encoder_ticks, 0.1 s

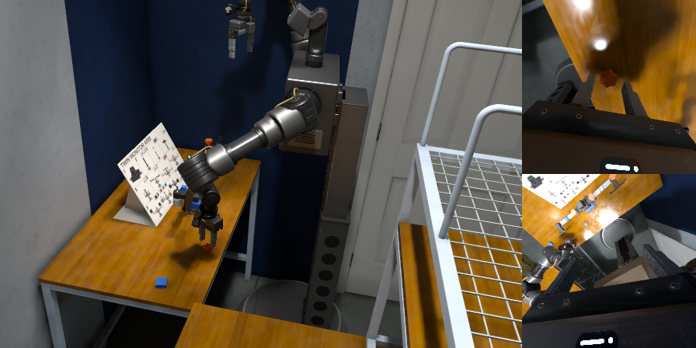R joints 159 15 -105 112 -62 63 -141, 329 -80 1481, 0 0 -100, -40 -92 0, 110. L joints 67 39 -118 108 -53 -30 31, 360 279 849, 0 0 -100, 85 -52 0, 47. Torso joints 915. Base. Camera 34 1718 2013, 9 -86 -50, -99 -14 7
3859,2215,858,3324,1344,2763,446,110,2806,2496,703,3275,1449,1711,2406,47,915,0,0,2048

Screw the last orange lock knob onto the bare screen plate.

3860,2215,859,3324,1344,2763,447,110,2772,2491,703,3231,1491,1710,2360,47,915,0,0,2048
